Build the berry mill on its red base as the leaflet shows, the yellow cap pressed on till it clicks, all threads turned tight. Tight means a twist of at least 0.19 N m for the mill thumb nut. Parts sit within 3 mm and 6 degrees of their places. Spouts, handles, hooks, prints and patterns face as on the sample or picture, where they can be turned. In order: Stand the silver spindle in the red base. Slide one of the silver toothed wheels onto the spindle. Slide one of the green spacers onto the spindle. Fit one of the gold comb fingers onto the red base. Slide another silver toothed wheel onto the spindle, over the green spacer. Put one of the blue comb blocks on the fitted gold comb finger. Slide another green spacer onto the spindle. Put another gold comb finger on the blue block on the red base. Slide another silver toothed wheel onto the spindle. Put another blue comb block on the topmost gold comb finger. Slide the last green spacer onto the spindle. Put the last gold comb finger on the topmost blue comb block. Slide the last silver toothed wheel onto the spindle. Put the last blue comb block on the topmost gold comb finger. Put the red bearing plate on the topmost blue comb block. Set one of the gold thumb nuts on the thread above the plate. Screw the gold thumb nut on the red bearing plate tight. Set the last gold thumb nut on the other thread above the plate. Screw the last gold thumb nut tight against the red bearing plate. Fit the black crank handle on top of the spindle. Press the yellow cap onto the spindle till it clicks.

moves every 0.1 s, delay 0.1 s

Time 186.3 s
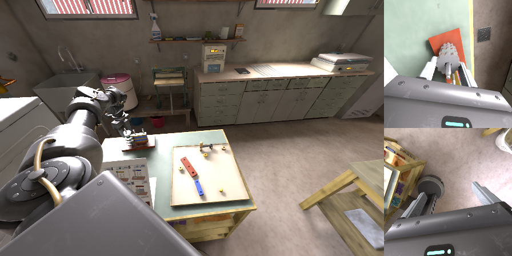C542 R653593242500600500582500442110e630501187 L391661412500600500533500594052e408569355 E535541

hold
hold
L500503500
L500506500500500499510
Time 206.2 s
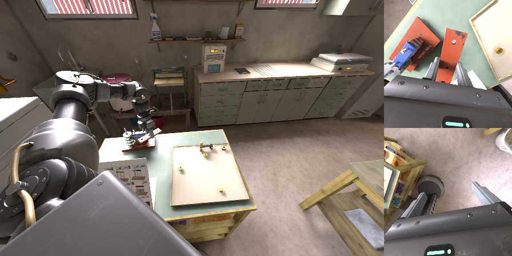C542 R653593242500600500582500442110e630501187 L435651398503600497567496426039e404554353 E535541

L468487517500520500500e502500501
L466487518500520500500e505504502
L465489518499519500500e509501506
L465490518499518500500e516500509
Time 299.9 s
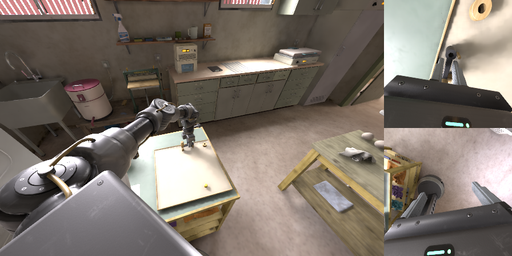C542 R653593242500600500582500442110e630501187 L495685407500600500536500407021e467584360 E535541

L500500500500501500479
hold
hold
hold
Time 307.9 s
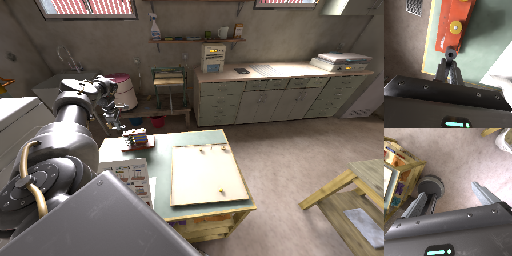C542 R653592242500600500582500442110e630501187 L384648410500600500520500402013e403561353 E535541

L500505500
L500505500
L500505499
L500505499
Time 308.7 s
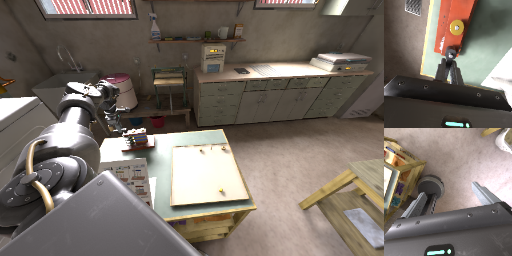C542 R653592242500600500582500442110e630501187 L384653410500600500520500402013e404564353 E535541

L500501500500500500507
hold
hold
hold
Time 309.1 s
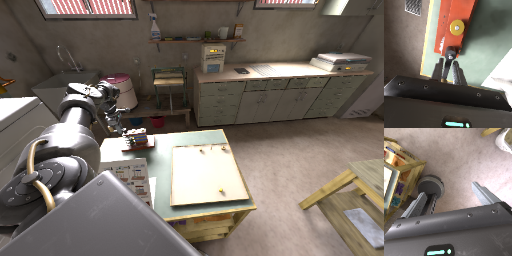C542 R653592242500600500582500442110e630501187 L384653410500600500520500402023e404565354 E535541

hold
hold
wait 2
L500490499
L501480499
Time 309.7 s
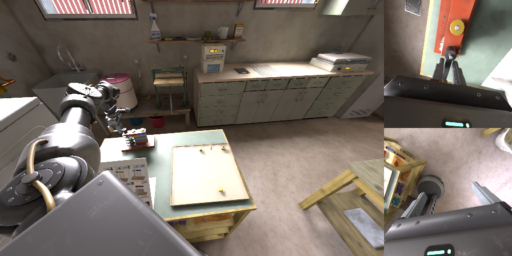C542 R653592242500600500582500442110e630501187 L384653410500600500520500402020e404565354 E535541

L508475496
L518475490500499500500
L532481483500498500500
L542488478500498500500
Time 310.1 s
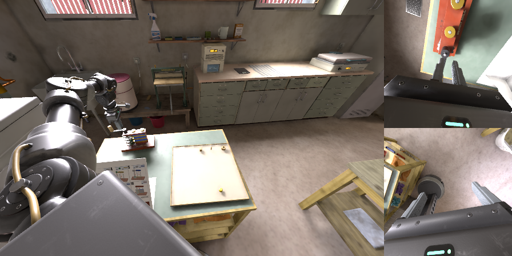C542 R653592242500600500582500442110e630501187 L389643407500600500521500402020e398558350 E535541

L548494475500498500500
L550499474500498499500
L551503474499498499500
L550505474499497499512
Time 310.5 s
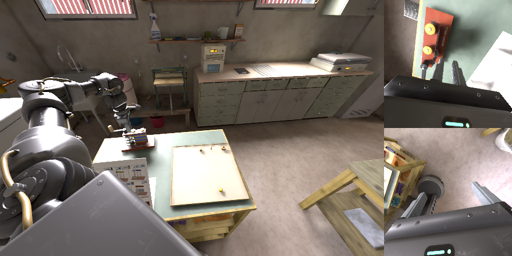C542 R653592242500600500582500442110e630501187 L409641397500600501523501403020e388556343 E535541

L550506474499497500500e505497504
L550507473499497500500e509496508
L550508473499497499500e513497510
L550510473499497499500
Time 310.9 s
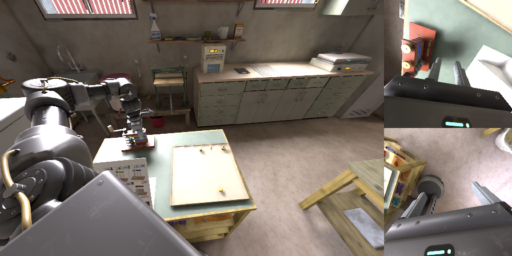C542 R653592242500600500582500442110e630501187 L430643386499600501527501404032e390556344 E535541

L550511474
L550511474499498499500
L550511474499497499500
L550511474500497500500
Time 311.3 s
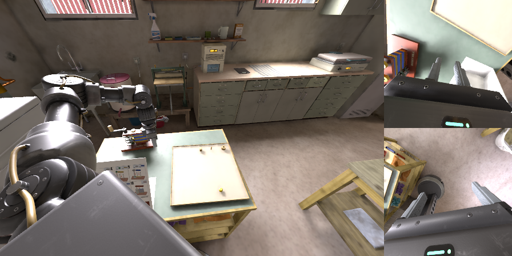C542 R653592242500600500582500442110e630501187 L450647375500600500531500405032e399555350 E535541

L549511474500497500500
L549512474499497499500e541502519
L548512475499497499500
L548512475500497500500
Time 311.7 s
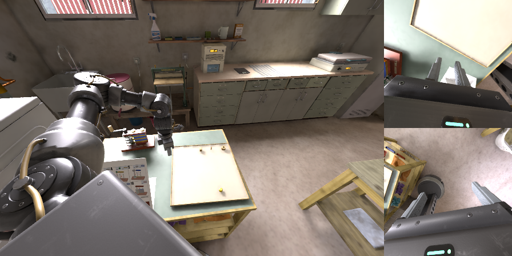C542 R653592242500600500582500442110e630501187 L471653364500600500535500406032e414557359 E535541

L547513476500497500500
L548513475500497500500
L548513475
L548513475500498499500e554509504
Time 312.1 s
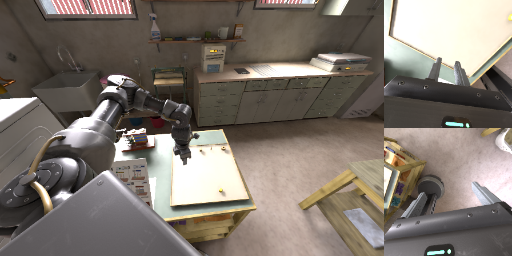C542 R653593242500600500582500442110e630501187 L491659354500600500539500408032e436561364 E535541

L547514475500497499500
L547514475
L548515475500498500500
L547516476500498500500
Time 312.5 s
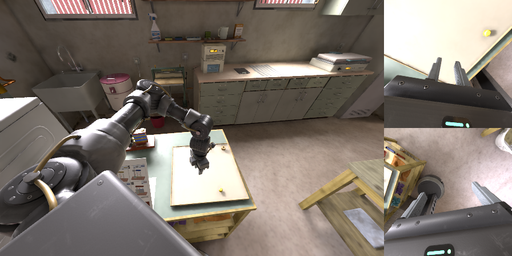C542 R653592242500600500582500442110e630501187 L511664343500600500542500409032e459566365 E535541

L547517476500497500500
L545517476
L539516479500498499500
L531514483
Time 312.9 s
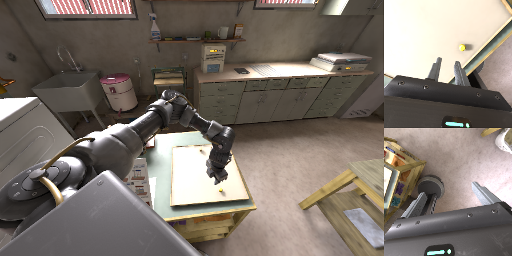C542 R653592242500600500582500442110e630501187 L531672333499600500545500411032e481574359 E535541

L522512489
L514510493
L506506497
hold
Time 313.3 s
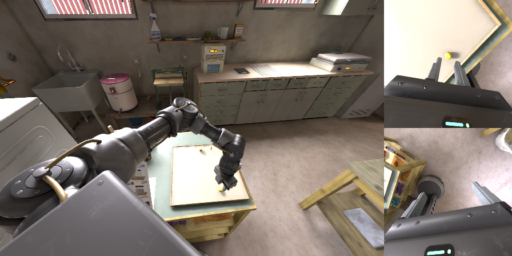C542 R653592242500600500582500442110e630501187 L539676329500600500546500411032e491578353 E535541

hold
hold
L499508501500499500500
L499516501e503507497
L499521500e503511496
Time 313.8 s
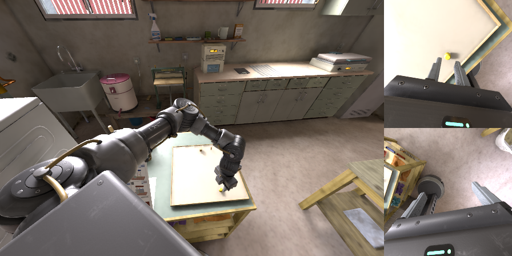C542 R653592242500600500582500442110e630501187 L539678329500600500546500411032e492580353 E535541

L500520500
L500517500
L500513500
L500507500
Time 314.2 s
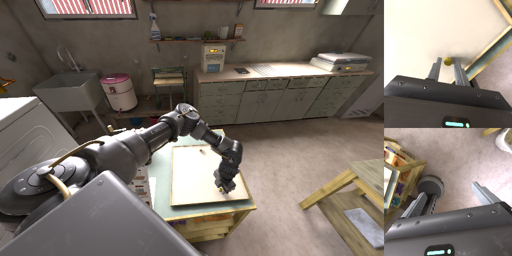C542 R653592242500600500582500442110e630501187 L539686328500600500546500411032e492584351 E535541

hold
hold
L500499500500500500469
hold
hold
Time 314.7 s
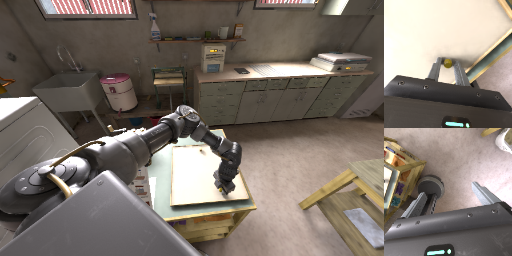C542 R653592242500600500582500442110e630501187 L539687329500600500546500411032e493585351 E535541

hold
hold
hold
L500492500
L498483501
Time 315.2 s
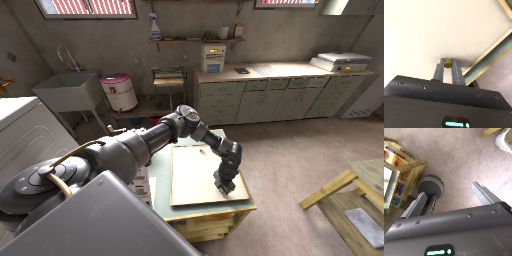C542 R653592242500600500582500442110e630501187 L539687329500600500546500411018e493585351 E535541

L490478506
L479479512500499500500
L467480518500498500500
L458479522
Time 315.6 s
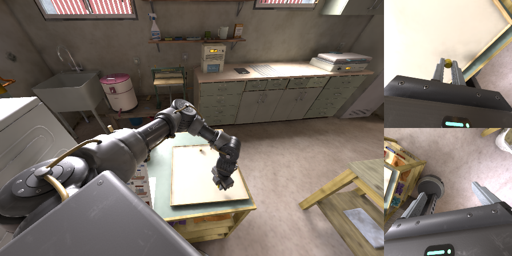C542 R653592242500600500582500442110e630501187 L535679331500600500547500412018e488580355 E535541

L454480525500498500500
L454482526
L453484525500498501500e450482512
L454484525500498501500e452482508
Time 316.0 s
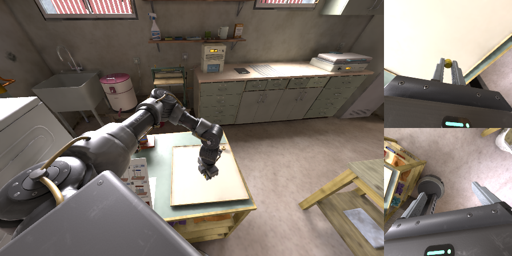C542 R653592242500600500582500442110e630501187 L519672340501600500549500413018e468573362 E535541

L454484525500498501500e449484505
L453485525499498500500e446483502
L454485525500497500500e449486498
L453485526500497500500e449486495
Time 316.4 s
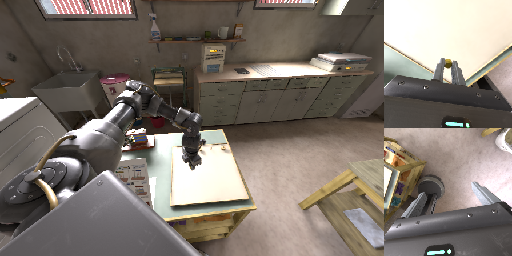C542 R653592242500600500582500442110e630501187 L497665352500600500552500414018e446566365 E535541

L452485526500498500500
L453487525500498501500
L453485526500497501500
L453486526500497500500
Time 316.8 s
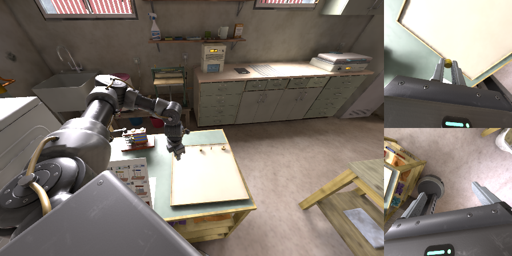C542 R653592242500600500582500442110e630501187 L478658363500600500555500416018e424560362 E535541

L453487526500498500500
L453487526500498500500
L454487526500497501500
L453487526500497501500e472495484
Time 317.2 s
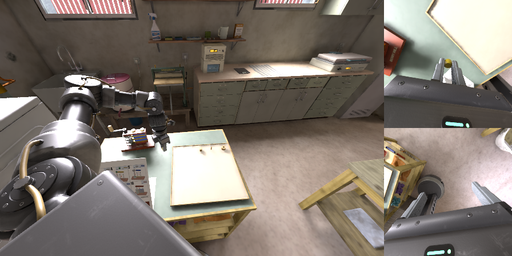C542 R653592242500600500582500442110e630501187 L458652374501600500558499418018e406558355 E535541

L453488526e475494485
L453488526501498500500e477496485
L454488525501497500500
L452488526500497501500
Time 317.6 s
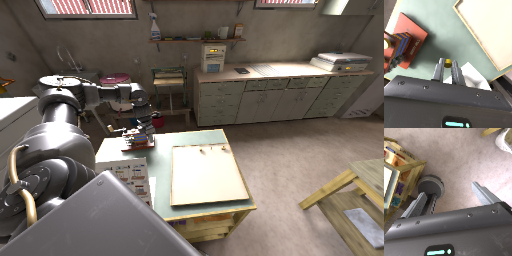C542 R653592242500600500582500442110e630501187 L438647385501600500560500420018e395556348 E535541

L452489526500498501500
L453489526500498501500
L453489527
L454490527501498501500
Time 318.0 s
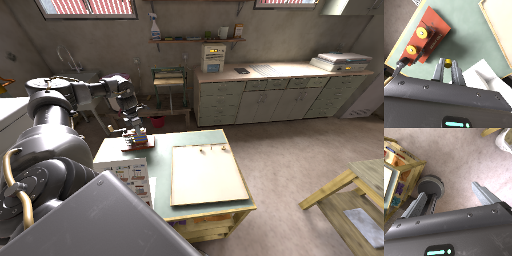C542 R653592242500600500582500442110e630501187 L420643394500600500563499422018e391556345 E535541

L454492526501498501500
L455493524500498501500
L463496521
L472500517500499501500
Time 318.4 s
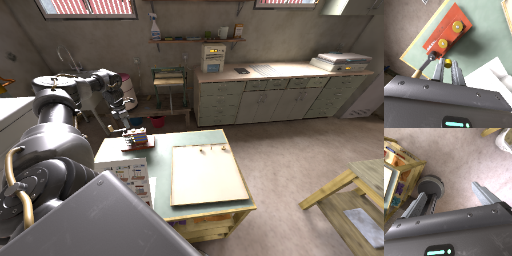C542 R653592242500600500582500442110e630501187 L399639407501600500565499424018e396555348 E535541

L485506511
L494509505
L497507501
L499502500501500500500
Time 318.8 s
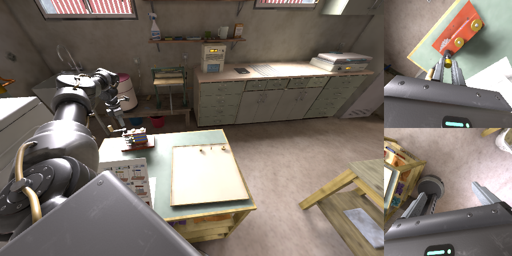C542 R653592242500600500582500442110e630501187 L391640411500600499566500425018e404557353 E535541

hold
hold
hold
hold
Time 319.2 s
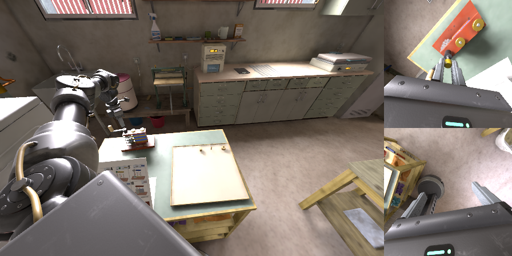C542 R653592242500600500582500442110e630501187 L390641412500600500566500425018e403558353 E535541

L501500500
L501500500
hold
hold
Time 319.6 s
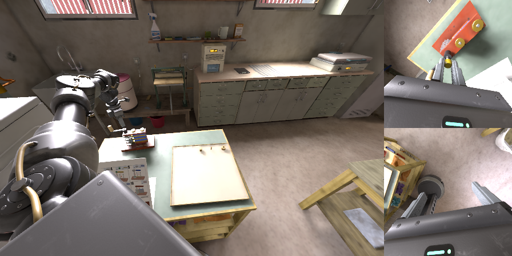C542 R653592242500600500582500442110e630501187 L391641412500600500566500425018e403558353 E535541

hold
L500501500
hold
L499503500
L500505500
L500506500
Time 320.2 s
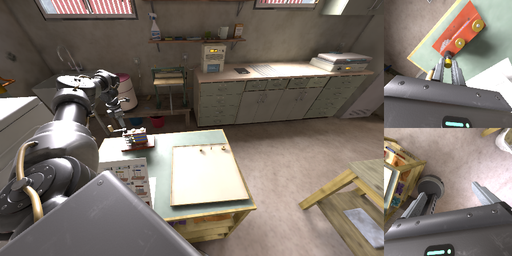C542 R653592242500600500582500442110e630501187 L391642412500600500566500425018e403558353 E535541

L500505500
L500506499
L500506499
L500505500
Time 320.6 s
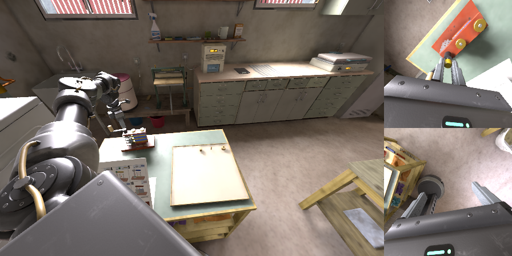C542 R653592242500600500582500442110e630501187 L391644411500600500566500425018e403559353 E535541

L500505500
L500506500
L500506500
L500504500
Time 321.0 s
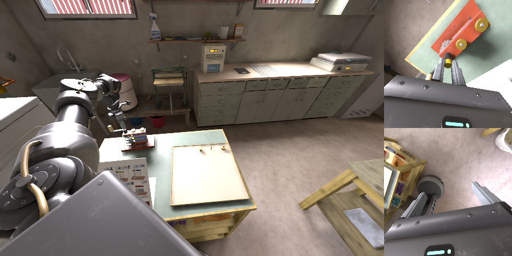C542 R653592242500600500582500442110e630501187 L390647411500600500566500425018e404561353 E535541

L500502500
L500501500
hold
hold
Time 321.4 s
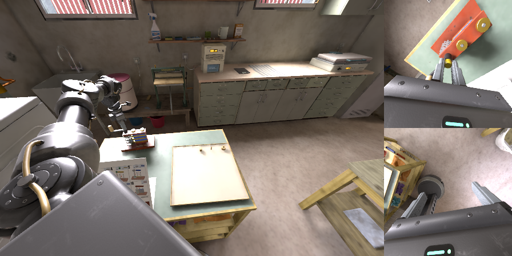C542 R653592242500600500582500442110e630501187 L391648412500600500566500425018e404561354 E535541

hold
hold
hold
L499500499
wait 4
L500503500
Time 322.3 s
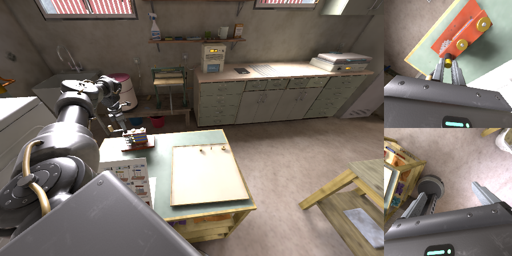C542 R653592242500600500582500442110e630501187 L390648411500600500566500425018e404561353 E535541

L500505500
L500506500
L499509500
L499511500499500500500
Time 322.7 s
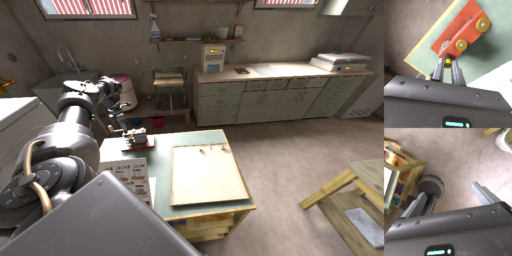C541 R653592243500600500582500442110e630501188 L390649412500600501566501425018e404562354 E535541

L498514501
L498515501
L498518500
L498520501e501505499
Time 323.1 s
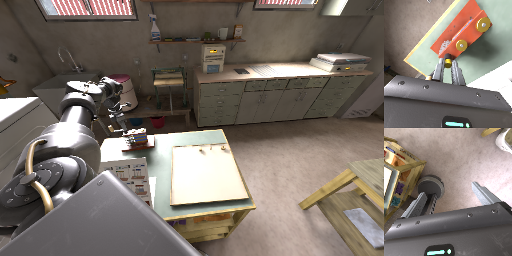C541 R653593243500600500582501442110e629501189 L390649413500600501566501425018e405563356 E535541

L498504503499500500500e500500500
L498504502e499502500
Le499502500
hold
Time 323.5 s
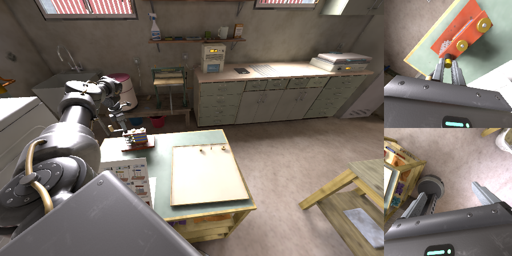C542 R653592242500600500582500442110e630501187 L391649411500600500566500425018e406563354 E535541

hold
L499504501500500500500
hold
hold
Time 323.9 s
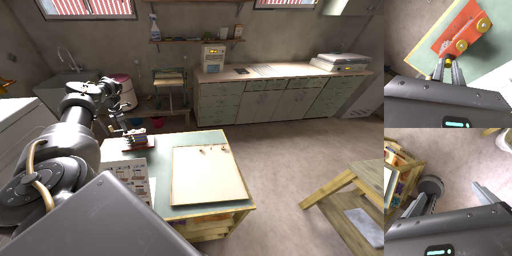C542 R653593243500600500582500442110e630501188 L390649412500600500566500425018e405563355 E535541

L499504500
L499501500
L499499500
hold
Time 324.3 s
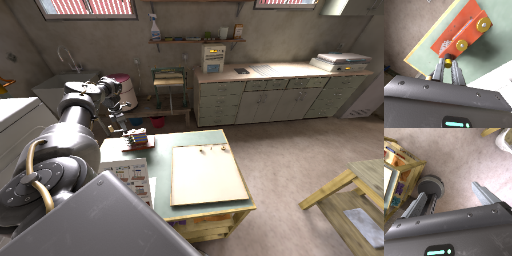C542 R653593242500600500582500442110e630501187 L390649412500600500566500425018e405563354 E535541

hold
hold
hold
hold
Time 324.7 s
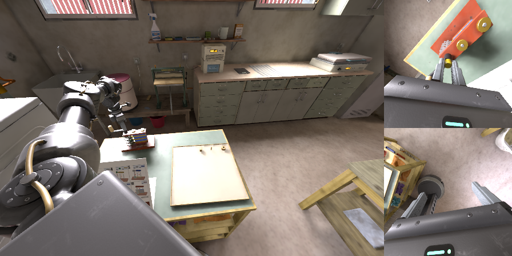C542 R653592242500600500582500442110e630501187 L390649411500600500566500425018e405563354 E535541

L500499500
hold
hold
L500499500500500500510
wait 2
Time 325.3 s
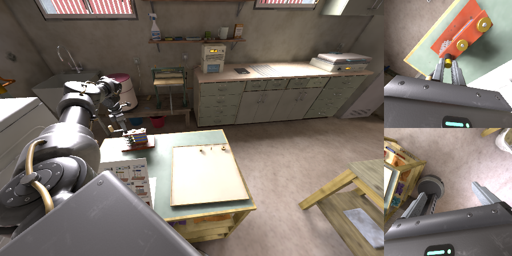C542 R653592242500600500582500442110e630501187 L390649411500600500566500425021e405563354 E535541

hold
hold
hold
L500492499
L500482499
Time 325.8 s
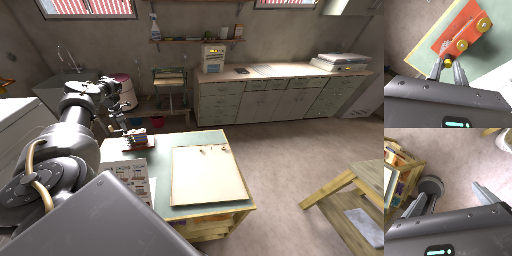C542 R653592242500600500582500442110e630501187 L390649411500600500566500425028e405563354 E535541

L500470499
L500462500
L500462500
L501468500
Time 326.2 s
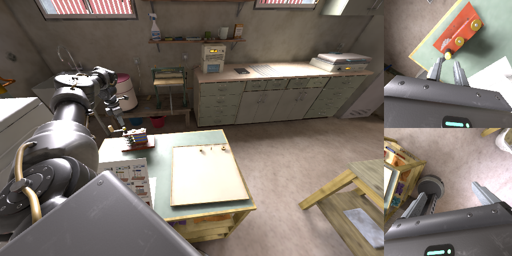C542 R653592242500600500582500442110e630501187 L390636412500600500566500425028e403557353 E535541

L501478500
L500485500
L499493499
L500497499
